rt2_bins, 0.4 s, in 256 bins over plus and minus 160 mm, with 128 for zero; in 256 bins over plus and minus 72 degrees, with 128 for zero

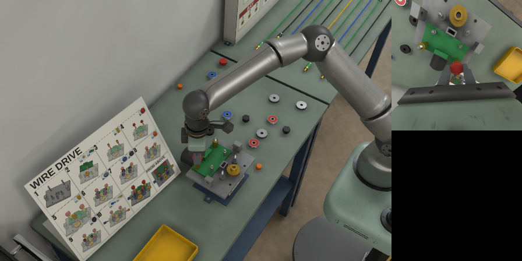R 505 348 155, 0 0 -100, -55 83 0, 29. Base. Camera 43 991 1249, 37 -51 -78, -82 -58 -1

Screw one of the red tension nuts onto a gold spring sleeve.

0 128 128 123 128 128 128 255 128 128 128
